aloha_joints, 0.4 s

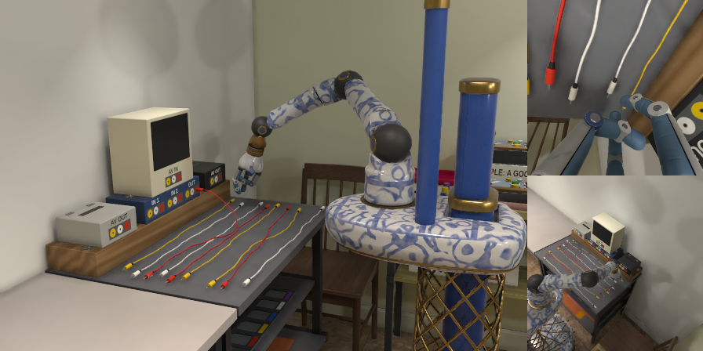R joints -121 -63 -122 92 -71 44 30, 615 -202 59, 33 -4 -94, 94 -10 33, 26, tips 0 29 102, 15 8 147, -15 8 146. Torso joints 543. Base. Camera -211 1549 608, 38 -89 -25, -92 -39 -2
[-2.111, -1.103, -2.126, 1.607, -1.248, 0.765, 0.530, 0.18, 0.000, 0.029, 0.102, 0.015, 0.008, 0.147, -0.015, 0.008, 0.146, 0.543, 0.000, 0.000, 0.000]

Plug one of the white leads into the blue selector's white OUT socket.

[-2.077, -1.129, -2.098, 1.612, -1.258, 0.733, 0.414, 0.18, 0.000, 0.029, 0.102, 0.015, 0.009, 0.147, -0.015, 0.009, 0.147, 0.543, 0.000, 0.000, 0.000]
